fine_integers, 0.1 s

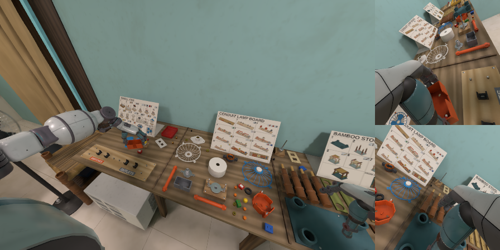R 489 -429 1021, 0 -1 -100, 100 0 0, 119, tips 21 -14 152, 30 130 154, 6 130 154. L 592 581 937, 1 0 -100, -48 88 0, 92, tips 21 -1 153, 34 -113 155, 9 -113 154. Base. Camera 128 30 1551, 76 27 -60, 34 -94 0
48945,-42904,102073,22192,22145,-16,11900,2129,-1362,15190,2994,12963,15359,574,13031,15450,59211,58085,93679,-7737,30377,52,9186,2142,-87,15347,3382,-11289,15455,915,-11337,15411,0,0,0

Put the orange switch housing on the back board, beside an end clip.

48942,-42938,102047,22195,22148,-28,11900,2124,-1353,15192,2996,12954,15362,572,13022,15453,57742,63188,93691,-9829,29686,56,7732,2270,-3131,15304,3271,-9672,15471,888,-9981,15296,15,-10,1
